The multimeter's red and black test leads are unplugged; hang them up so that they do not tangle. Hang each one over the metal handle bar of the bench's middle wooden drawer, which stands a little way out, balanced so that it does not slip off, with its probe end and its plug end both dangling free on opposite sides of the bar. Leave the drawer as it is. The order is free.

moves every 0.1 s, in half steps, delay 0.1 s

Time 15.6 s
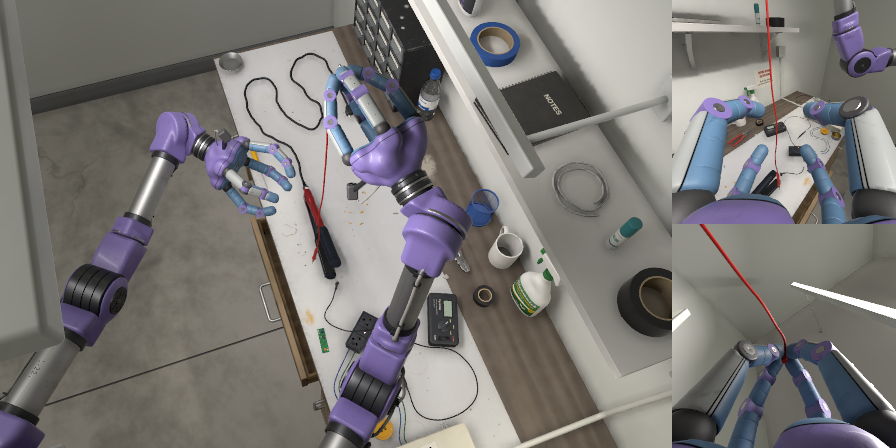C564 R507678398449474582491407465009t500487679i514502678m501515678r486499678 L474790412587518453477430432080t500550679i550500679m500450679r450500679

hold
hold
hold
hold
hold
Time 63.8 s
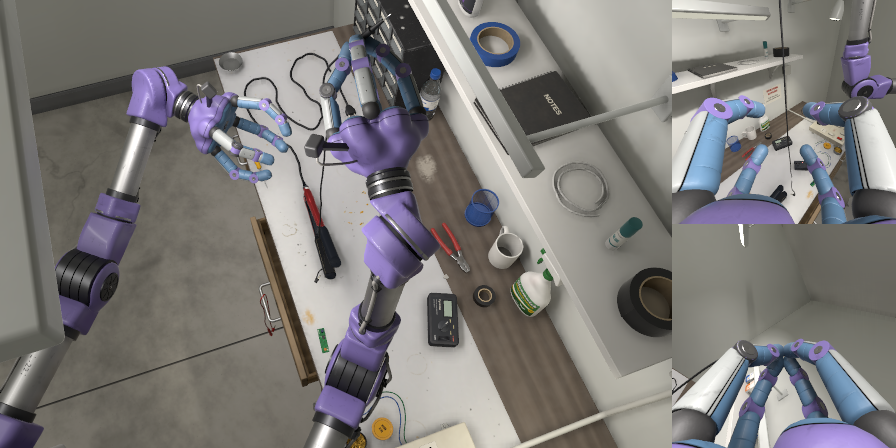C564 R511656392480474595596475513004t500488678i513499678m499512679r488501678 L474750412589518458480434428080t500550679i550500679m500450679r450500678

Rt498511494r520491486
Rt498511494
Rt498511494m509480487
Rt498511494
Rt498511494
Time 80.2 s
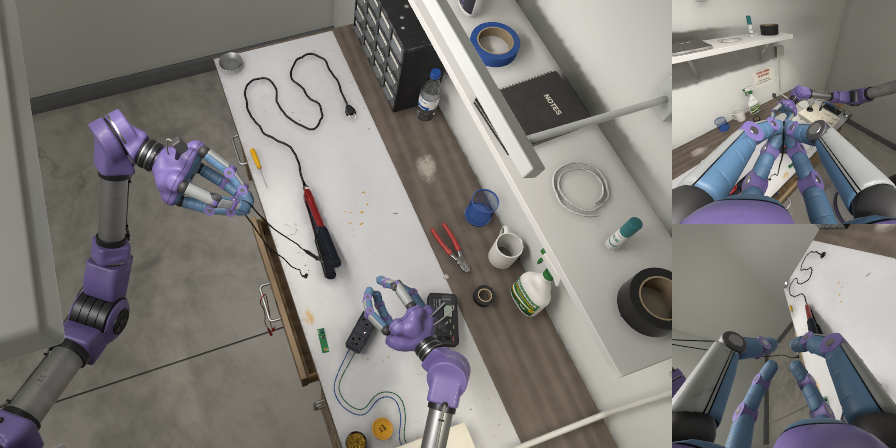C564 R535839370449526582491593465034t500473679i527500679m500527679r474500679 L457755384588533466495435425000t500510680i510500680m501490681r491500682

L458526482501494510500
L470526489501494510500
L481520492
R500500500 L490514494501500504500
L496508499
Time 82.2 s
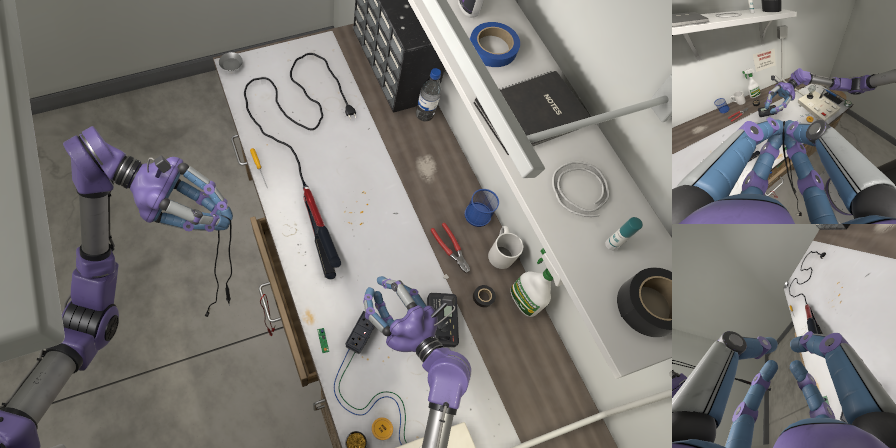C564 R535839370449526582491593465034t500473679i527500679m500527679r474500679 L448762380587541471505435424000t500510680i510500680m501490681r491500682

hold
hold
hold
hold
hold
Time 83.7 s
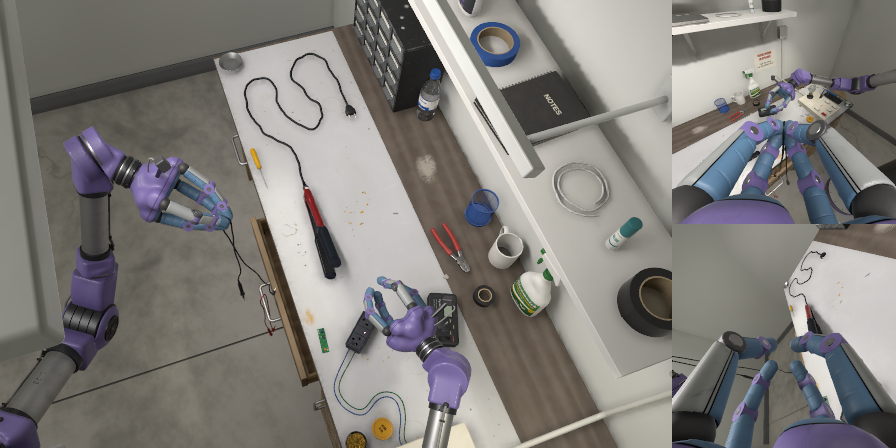C564 R535839370449526582491593465034t500473679i527500679m500527679r474500679 L448762380587541471505435424000t500510680i510500680m501490681r491500682

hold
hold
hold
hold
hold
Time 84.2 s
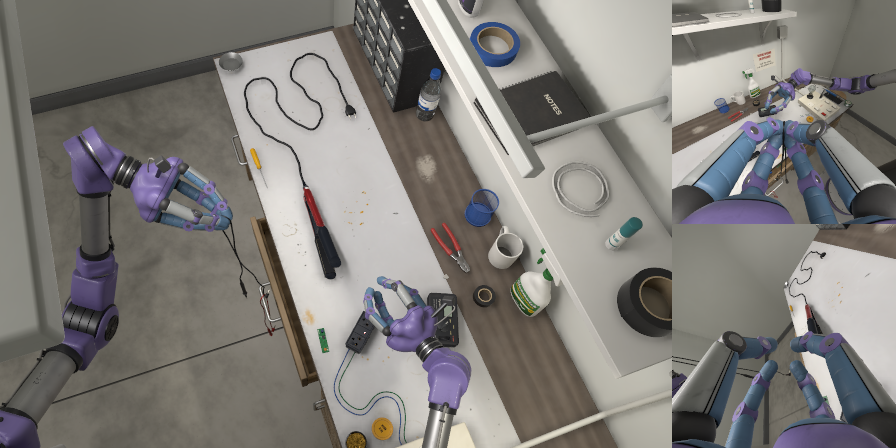C564 R535839370449526582491593465034t500473679i527500679m500527679r474500679 L448762380587541471505435424000t500510680i510500680m501490681r491500682

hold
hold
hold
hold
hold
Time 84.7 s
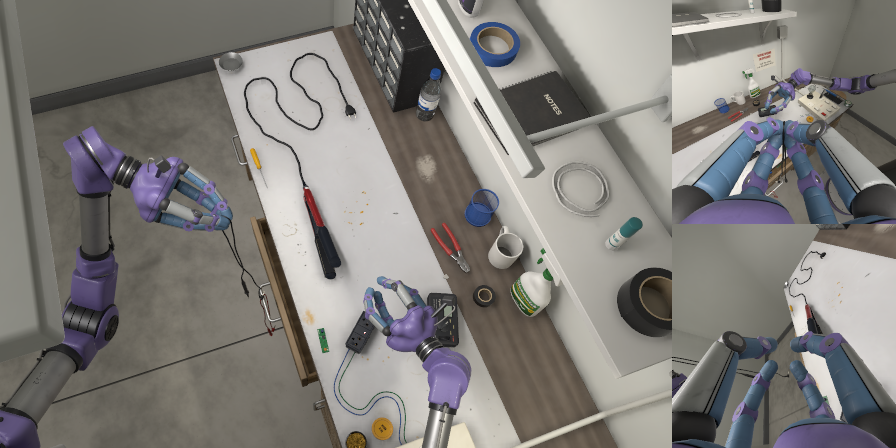C564 R535839370449526582491593465034t500473679i527500679m500527679r474500679 L448762380587541471505435424000t500510680i510500680m501490681r491500682

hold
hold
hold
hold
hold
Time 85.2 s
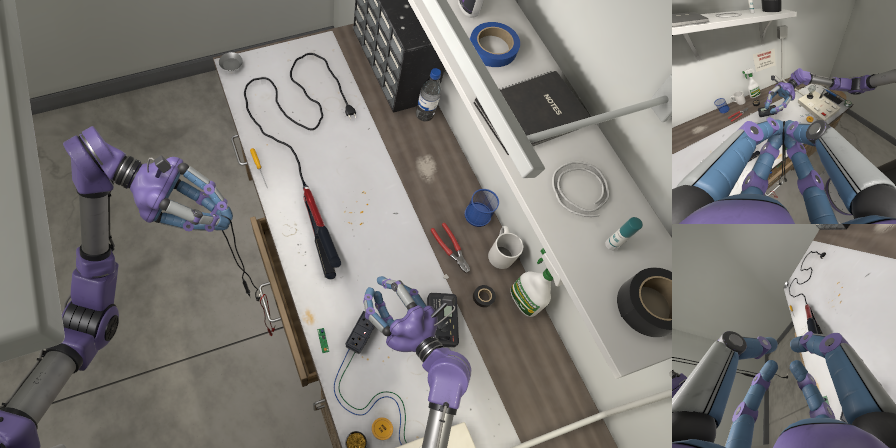C564 R535839370449526582491593465034t500473679i527500679m500527679r474500679 L448762380587541471505435424000t500510680i510500680m501490681r491500682

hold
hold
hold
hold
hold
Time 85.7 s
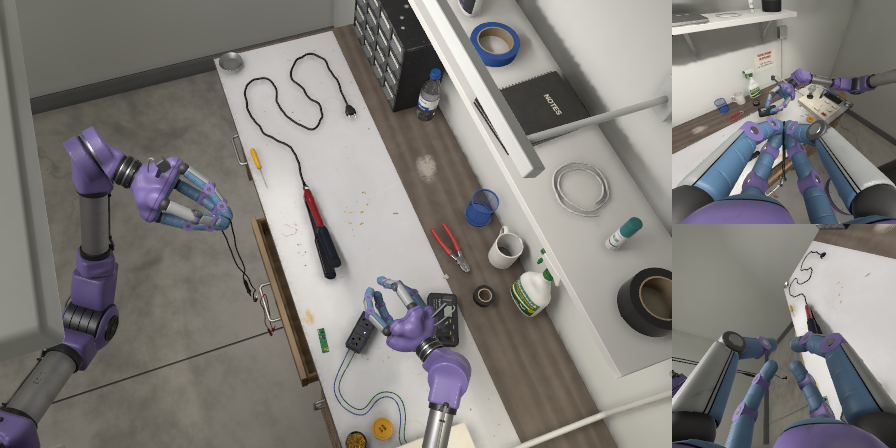C564 R535839370449526582491593465034t500473679i527500679m500527679r474500679 L448762380587541471505435424000t500510680i510500680m501490681r491500682

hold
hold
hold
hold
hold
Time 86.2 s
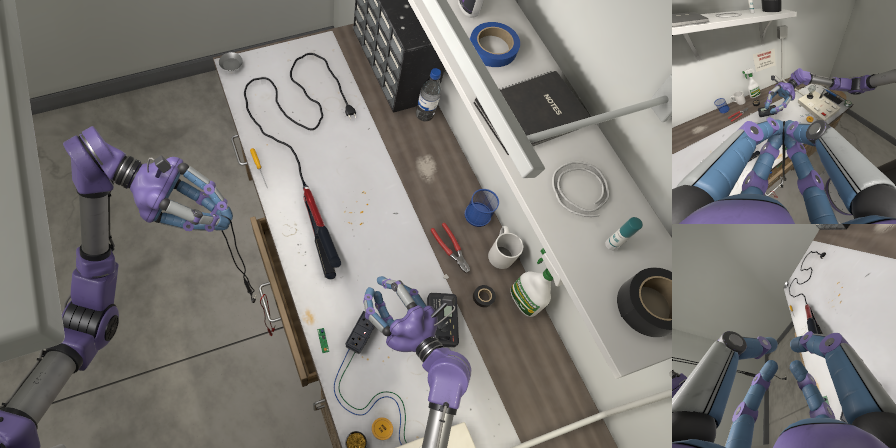C564 R535839370449526582491593465034t500473679i527500679m500527679r474500679 L448762380587541471505435424000t500510680i510500680m501490681r491500682

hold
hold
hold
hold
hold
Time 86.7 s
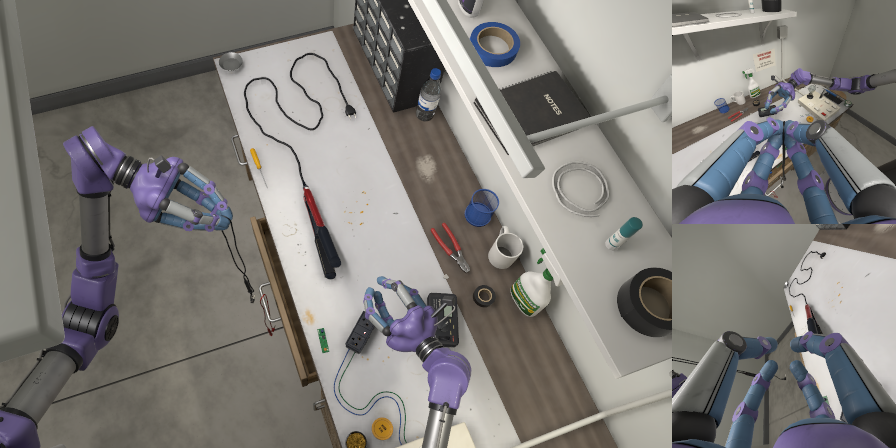C564 R535839370449526582491593465034t500473679i527500679m500527679r474500679 L448762380587541471505435424000t500510680i510500680m501490681r491500682

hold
L500506500500498500500
L500514500501496502500
L500526500501492502500
L500534500501488502500
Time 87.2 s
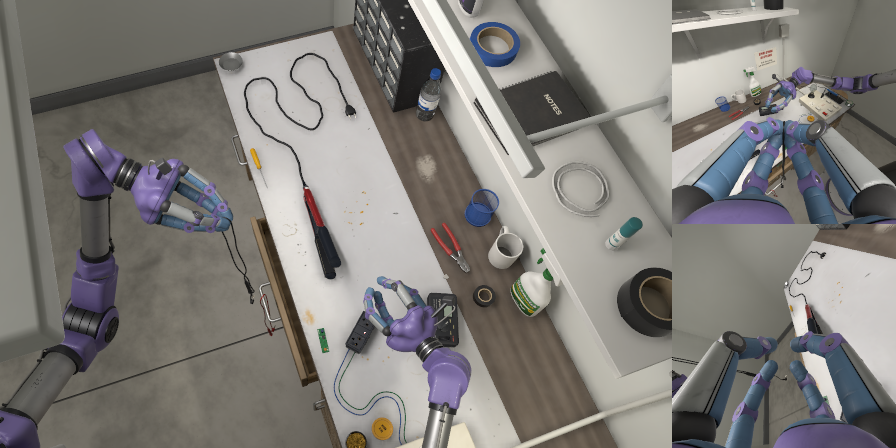C564 R535839370449526582491593465034t500473679i527500679m500527679r474500679 L448764380587542473507435424000t500510680i510500680m501490681r491500682

L498548501501486504500
L498558501502482506500
L500570500502478506500
L500576500502476506500
L498580501502476506500
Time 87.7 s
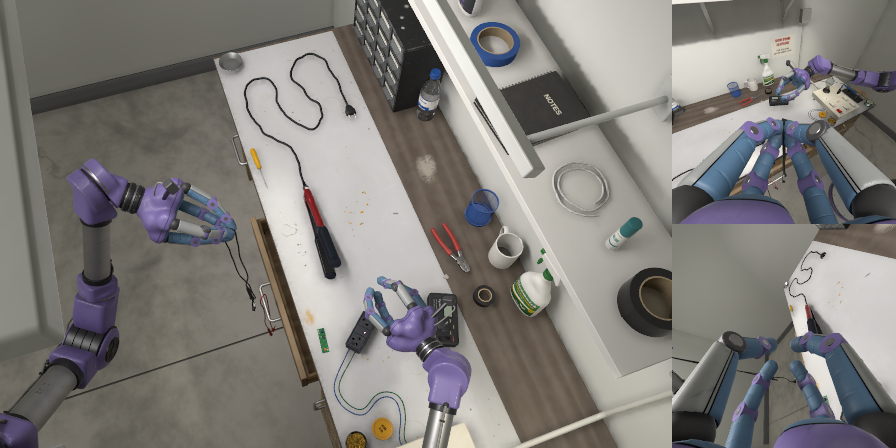C564 R535839370449526582491593465034t500473679i527500679m500527679r474500679 L448780381588545488522437426000t500510680i510500680m501490681r491500682

L498578501502476506500
L500572500500476506500
L500564500500480506500
L500556500501486504500
L502548501501492502500
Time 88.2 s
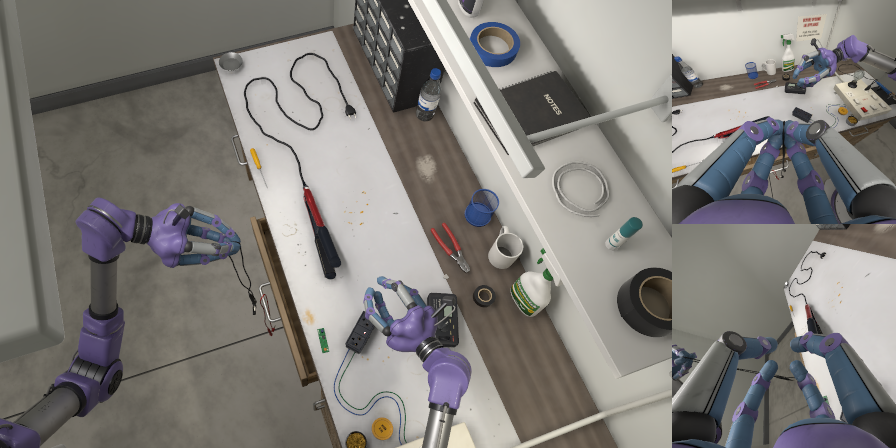C564 R535839370449526582491593465034t500473679i527500679m500527679r474500679 L448799381587550506540439432000t500510680i510500680m501490681r491500682

L505542503
L507536502
L511530503
L517524504
L520518507
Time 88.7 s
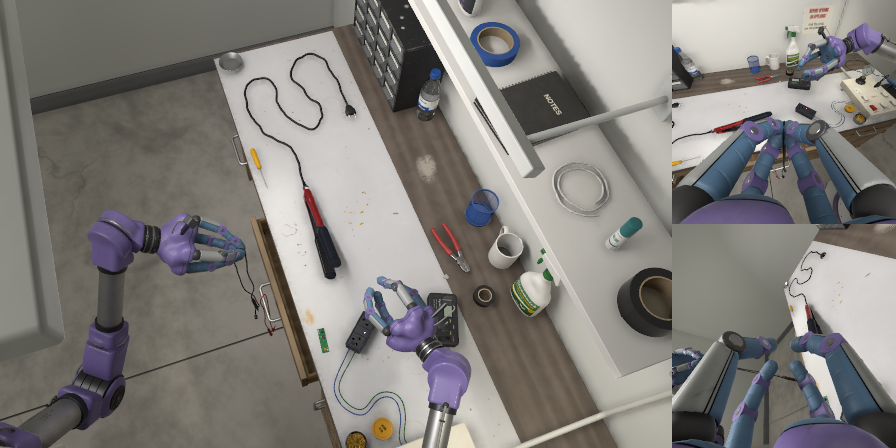C564 R535839370449526582491593465034t500473679i527500679m500527679r474500679 L450809382586550508542439433000t500510680i510500680m501490681r491500682

L521512509
L523508509
L525504508
L522502507
L520502507
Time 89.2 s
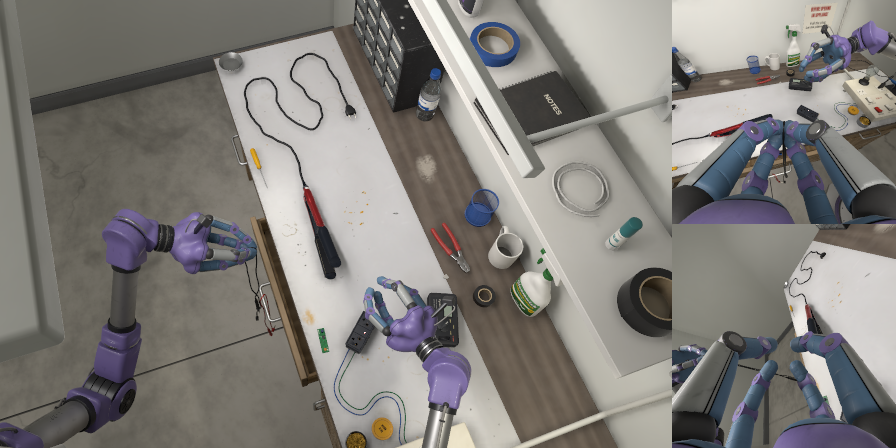C564 R535839370449526582491593465034t500473679i527500679m500527679r474500679 L456812384586550508542439433000t500510680i510500680m501490681r491500682

L518502506
L516500506
L514500505
L511500503
L507500502
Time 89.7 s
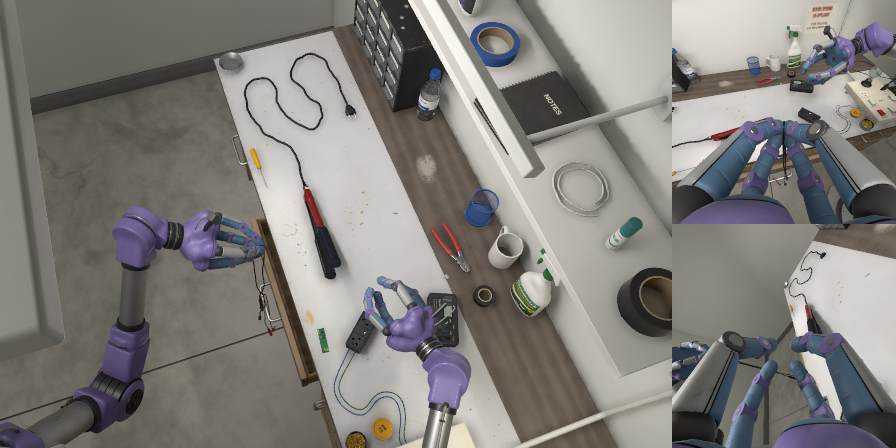C564 R535839370449526582491593465034t500473679i527500679m500527679r474500679 L461812386586550508542439433000t500510680i510500680m501490681r491500682

L503500503
L502500501
hold
hold
hold
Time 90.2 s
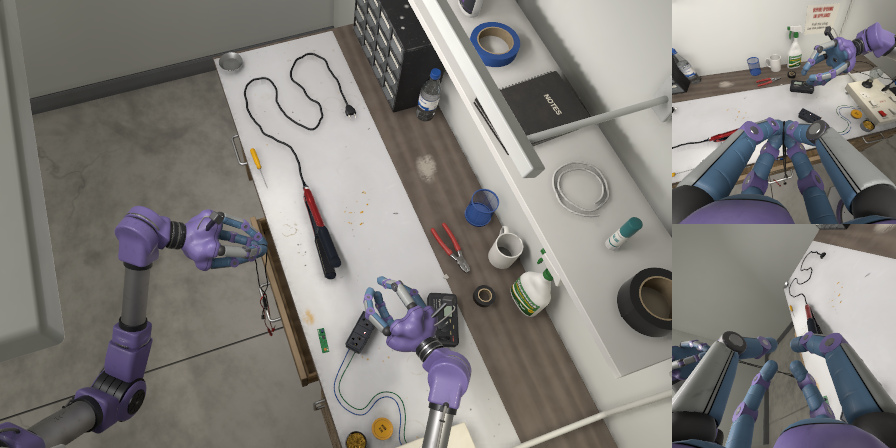C564 R535839370449526582491593465034t500473679i527500679m500527679r474500679 L461812386586550508542439433000t500510680i510500680m501490681r491500682

hold
hold
hold
hold
hold
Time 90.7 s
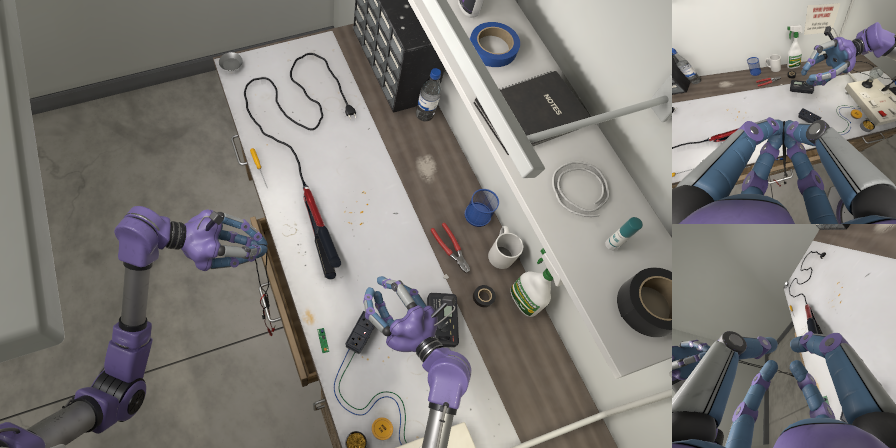C564 R535839370449526582491593465034t500473679i527500679m500527679r474500679 L461812386586550509542439433000t500510680i510500680m501490681r491500682

hold
hold
hold
hold
hold
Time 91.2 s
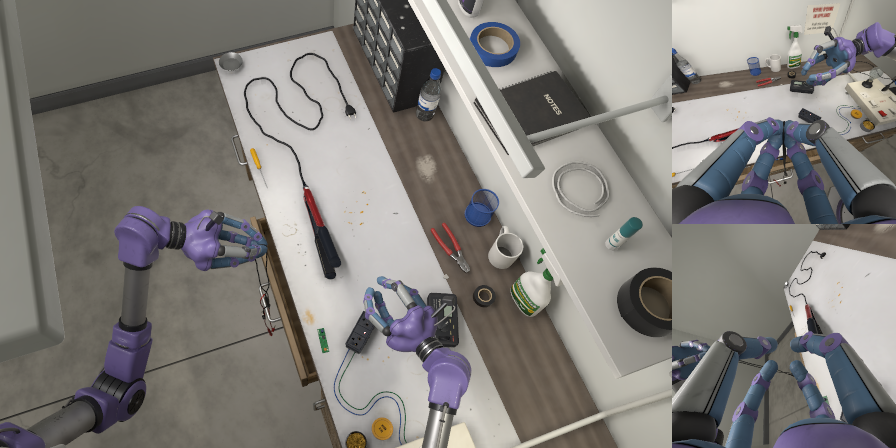C564 R535839370449526582491593465034t500473679i527500679m500527679r474500679 L461812386586550509542439433000t500510680i510500680m501490681r491500682

L502500501
L507502502
L509504502
L508506500
L506510500
L504516501
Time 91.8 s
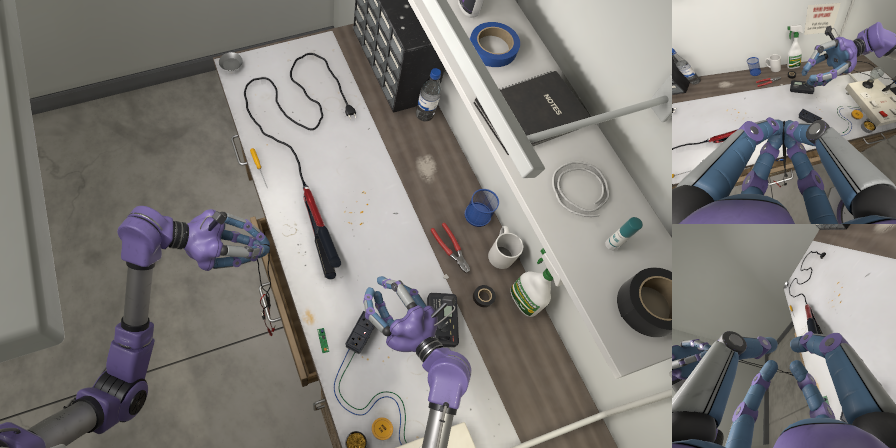C564 R535839370449526582491593465034t500473679i527500679m500527679r474500679 L463813387586550508542439433000t500510680i510500680m501490681r491500682

L502520499
L501522498
L499526496
L497530497
L495532497
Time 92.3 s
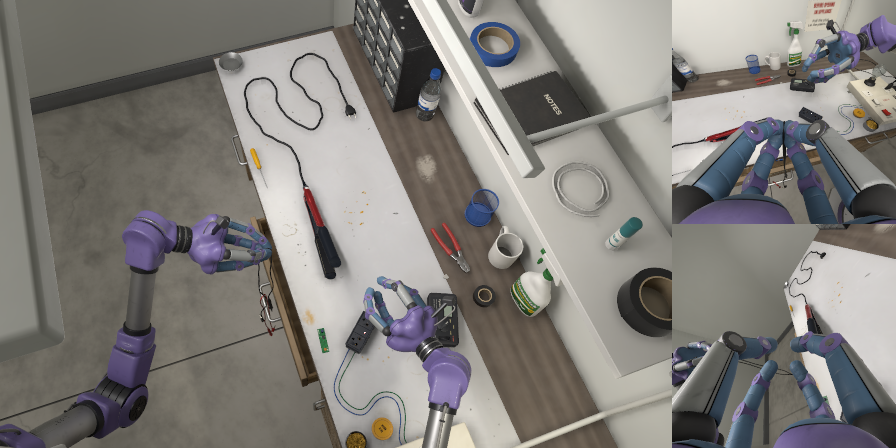C564 R535839370449526582491593465034t500473679i527500679m500527679r474500679 L464819386586550508542439433000t500510680i510500680m501490681r491500682

L495538495
L493542496
L493546496
L493552496
L494562493
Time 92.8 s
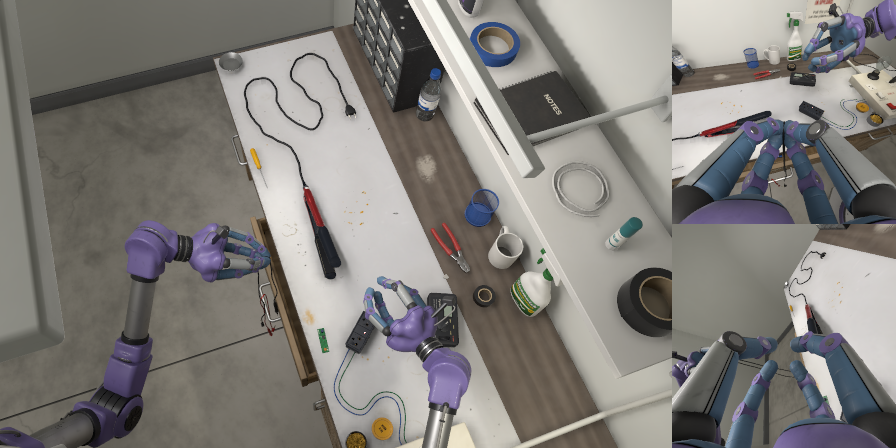C564 R535839370449526582491593465034t500473679i527500679m500527679r474500679 L462829385586550508542439433000t500510680i510500680m501490681r491500682

L495568495
L495578497498498499500
L496586499
L496588499497498497500
L498590499497498497500
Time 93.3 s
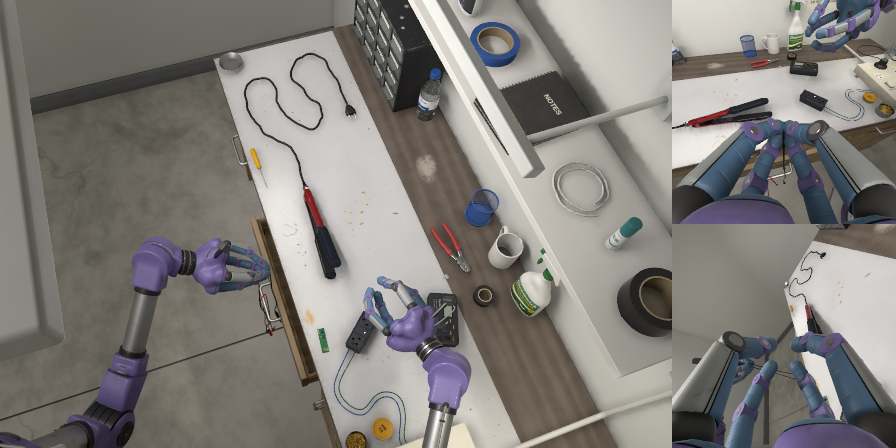C564 R535839370449526582491593465034t500473679i527500679m500527679r474500679 L461848384586550508542438434000t500510680i510500680m501490681r491500682

L497592497497496497500
L497590497497494497500
L498590499498492499500
L498590499498492499500
L498590499500490500500
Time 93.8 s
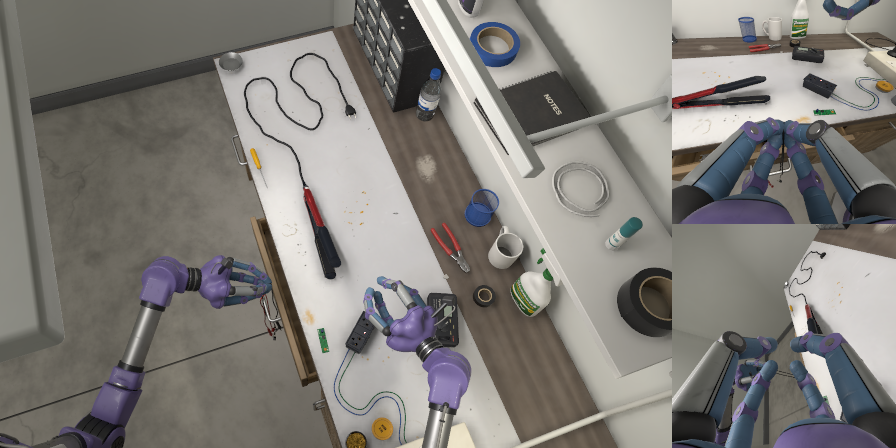C564 R535839370449526582491593465034t500473679i527500679m500527679r474500679 L460873384588547510543435437000t500510680i510500680m501490681r491500682

L497590497502488501500
L499588496503486503500
L499588496503484505500
L499584496503484505500
L499578498505486505500
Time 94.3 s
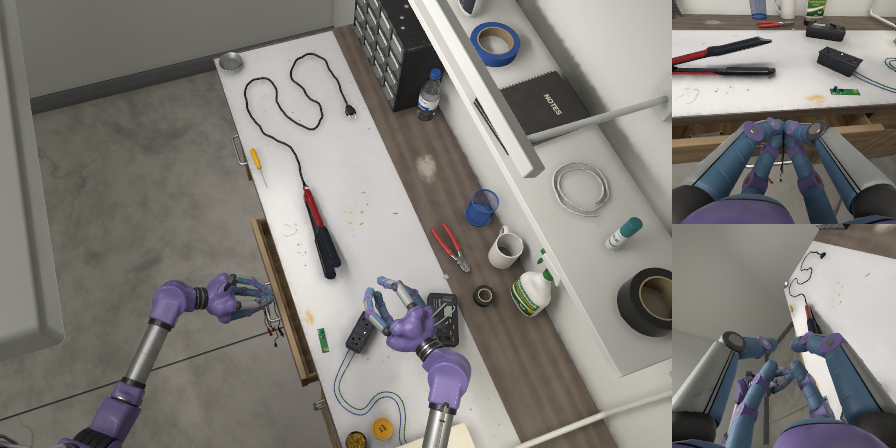C564 R535839370449526582491593465034t500473679i527500679m500527679r474500679 L460897384585548520550436441000t500510680i510500680m501490681r491500682

L499570498
L500562500
L500550500501498502500
L500538500
L500526500
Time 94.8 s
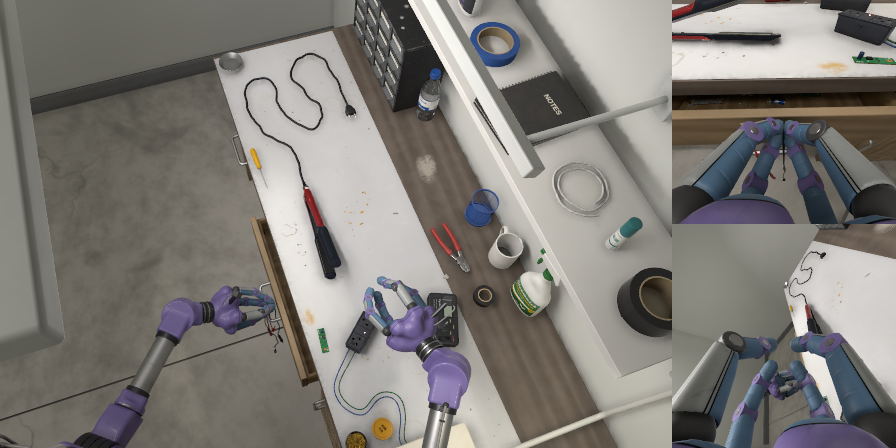C564 R535839370449526582491593465034t500473679i527500679m500527679r474500679 L459915384583550526555439443000t500510680i510500680m501490681r491500682

L500516500
L500508500
hold
hold
hold
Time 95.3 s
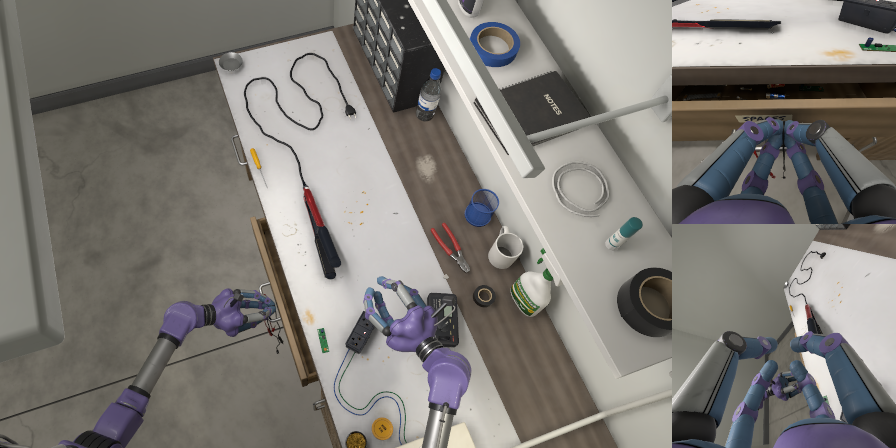C564 R535839370449526582491593465034t500473679i527500679m500527679r474500679 L459919384582550527555439443000t500510680i510500680m501490681r491500682

hold
hold
hold
hold
hold
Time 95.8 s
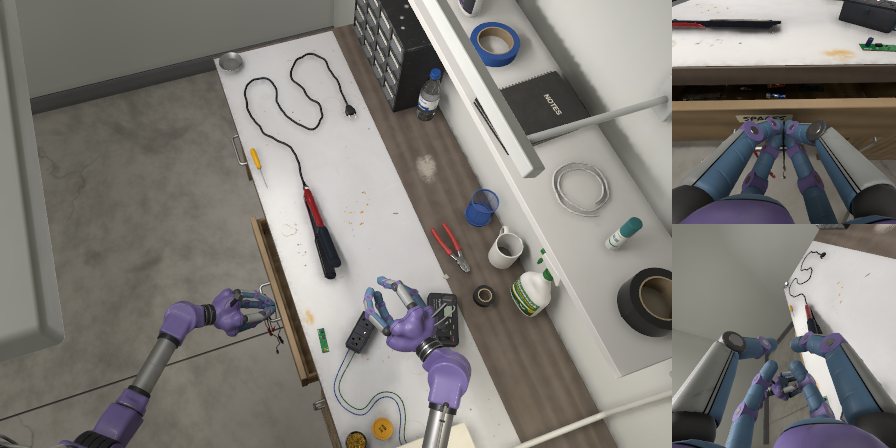C564 R535839370449526582491593465034t500473679i527500679m500527679r474500679 L459919384582550527555439443000t500510680i510500680m501490681r491500682

Lt500486491i479500486m499523485r523500485
Lt500498496i494500493m499508492r508500492
Lt500514500i512500498m499486499r485500500
Lt500519500i519499499m499478500r476500500
Li518499501m499482500r482500499
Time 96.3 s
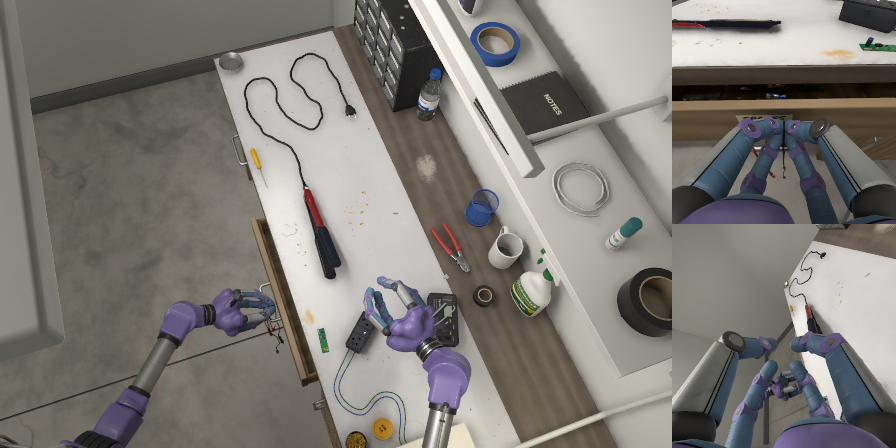C564 R535839370449526582491593465034t500473679i527500679m500527679r474500679 L459919384582550527555439443005t500513678i512501678m501488679r489500680

Lr489500499
Li505500501
Lt500502500m500499500
hold
L498498499t500502500
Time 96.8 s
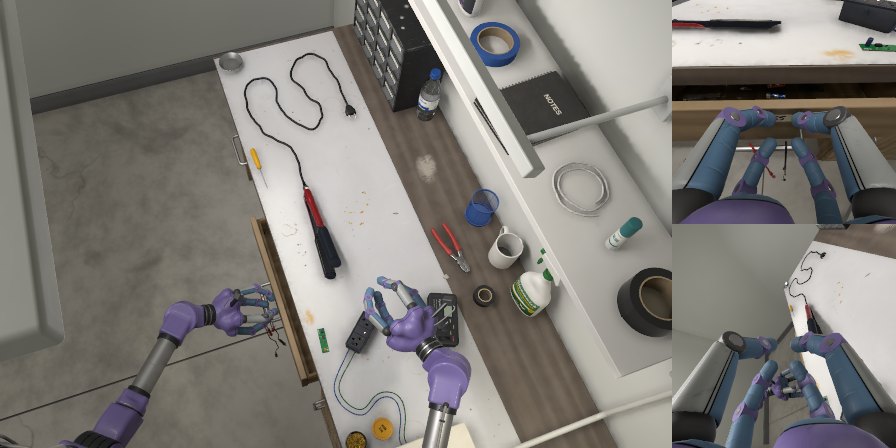C564 R535839370449526582491593465034t500473679i527500679m500527679r474500679 L459919384582550527555439443039t500529679i530500679m500470679r471500679

L493494498
L491492496
L486488495t500499500
L482484494
L478476493
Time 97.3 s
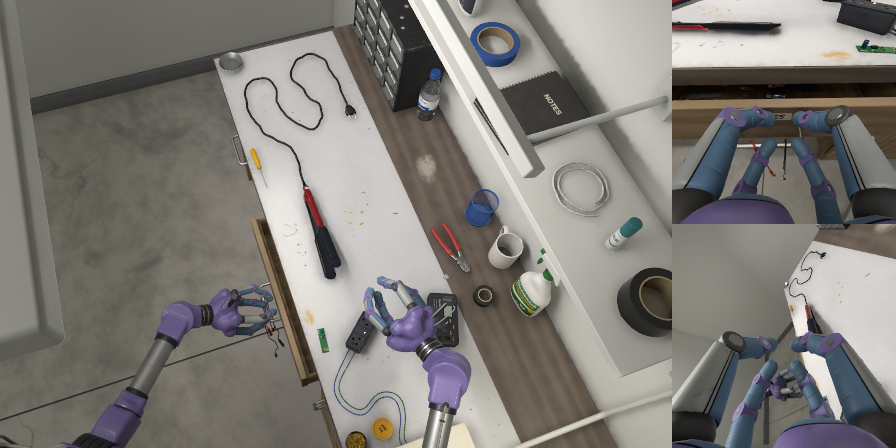C564 R535839370449526582491593465034t500473679i527500679m500527679r474500679 L457917383582550527555439444040t500530679i530500679m500470679r470500679

L473472492
L468468490
L464462489
L462458487
L460454488
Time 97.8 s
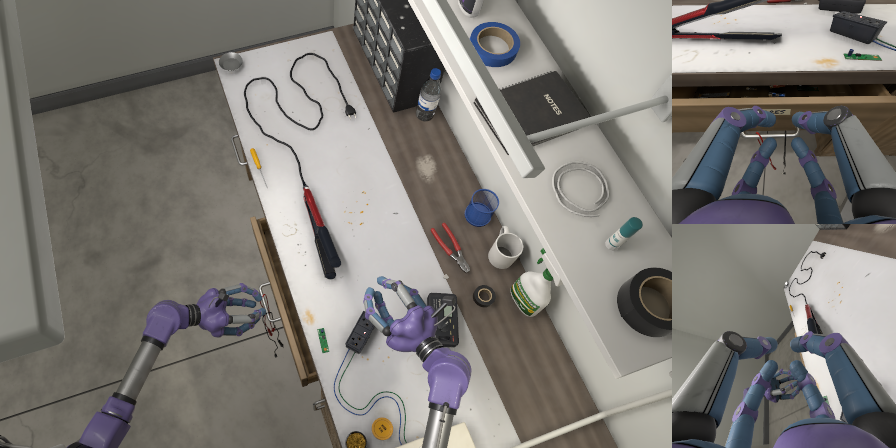C564 R535839370449526582491593465034t500473679i527500679m500527679r474500679 L449909380582550527556439444039t500529679i530500679m500470679r470500679

L457452484
L453446485
L450442484
L447440485
L448442484
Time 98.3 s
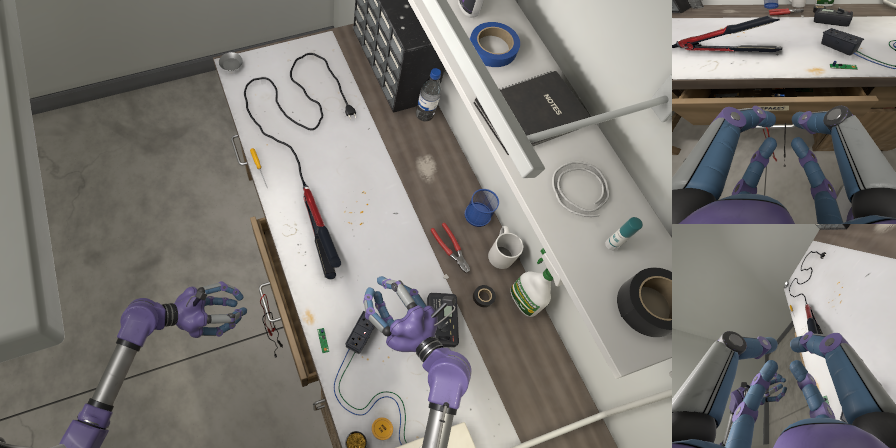C564 R535839370449525582491593465034t500473679i527500679m500527679r474500679 L437895376582550527556439444039t500529679i530500679m500470679r470500679

L455446485
L463456487
L475470492
L486482495
L495492497
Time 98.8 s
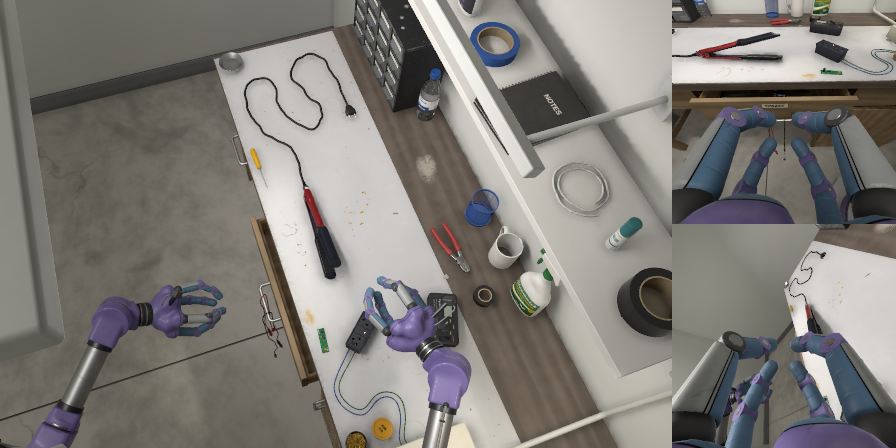C564 R535839370449526582491593465034t500473679i527500679m500527679r474500679 L426883373582550527556439444039t500529679i530500679m500470679r470500679

hold
hold
hold
hold
hold
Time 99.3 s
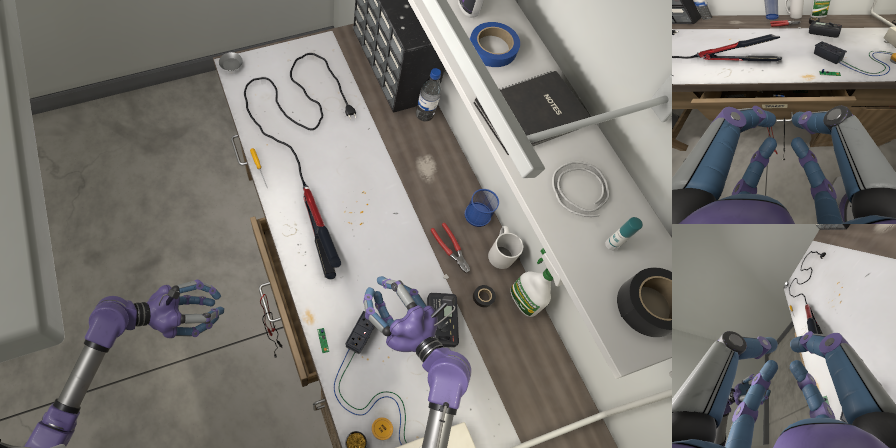C564 R535839370449526582491593465034t500473679i527500679m500527679r474500679 L426881372582550527555439444039t500529679i530500679m500470679r470500679

hold
hold
hold
hold
hold
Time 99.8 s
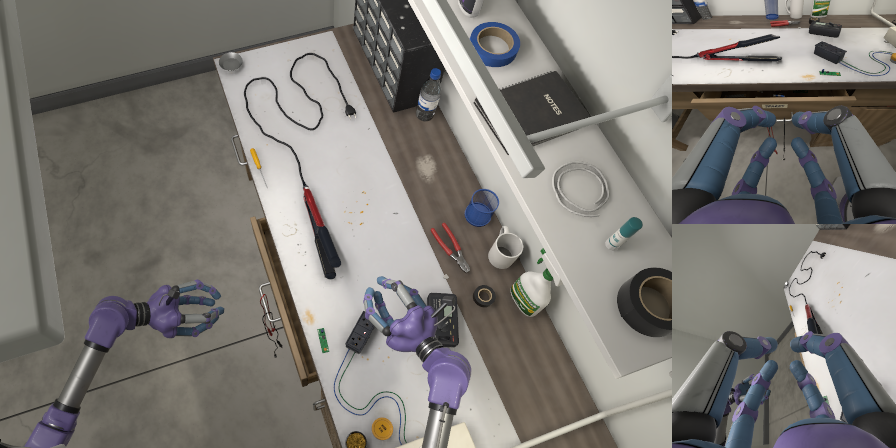C564 R535839370449526582491593465034t500473679i527500679m500527679r474500679 L426881372582550527555439444039t500529679i530500679m500470679r470500679

done
